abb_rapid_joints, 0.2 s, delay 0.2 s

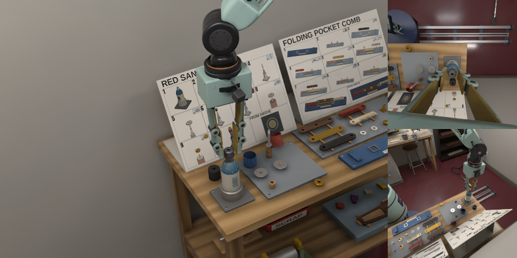R joints 28 37 100 0 42 -110, 717 -368 177, 0 0 -100, 99 -14 0, 37. Torso joints 143. Camera 1191 562 994, -31 -75 -58, -89 44 -10
MoveAbsJ [28.1,37.1,100.5,-0.2,42.2,-109.6], vmax, fine, tool0;
g_MoveTo 36.6;
Set_torso [143.3];

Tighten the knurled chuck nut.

MoveAbsJ [28.2,37.1,100.5,-0.1,42.1,-147.7], vmax, fine, tool0;
